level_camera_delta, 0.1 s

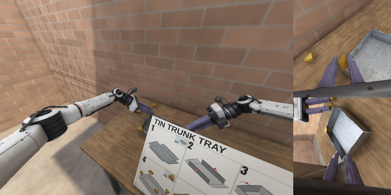R 220 417 352, -79 62 1, 62 79 0, 20. L 27 450 535, 76 62 20, 25 0 -97, 28. Base. Camera 531, 0 54 84, 100 0 0

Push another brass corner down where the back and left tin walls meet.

R500500500 L502501503500500500473 B500500500
